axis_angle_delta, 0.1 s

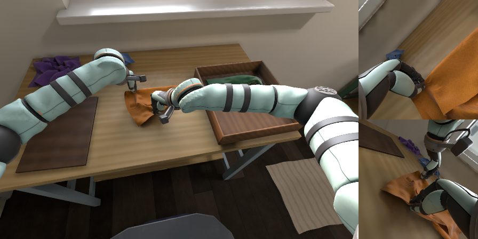R 542 -18 25, 3 21 -98, 88 46 12, 0, tips 13 33 105, 20 40 105, 3 39 105. L 656 58 20, -8 -8 -99, -100 4 8, 0, tips 13 -37 102, 18 -48 104, 4 -46 103. Base. Camera 200 -16 492, 53 -14 -84, -18 -98 5

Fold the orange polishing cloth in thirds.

right position: -1.1 0.6 -0.2; rotation: 0.20 -0.40 -0.89 7.3; gripper: 0.0; thumb: 0.0 1.5 -0.6; index: -0.3 -0.9 -0.4; middle: 0.0 -0.5 -0.3
left position: 0.0 0.0 0.0; thumb: 0.0 -0.5 -0.2; index: 0.0 0.5 -0.2; middle: 0.0 0.0 0.0
base: 0.0 0.0 0.0
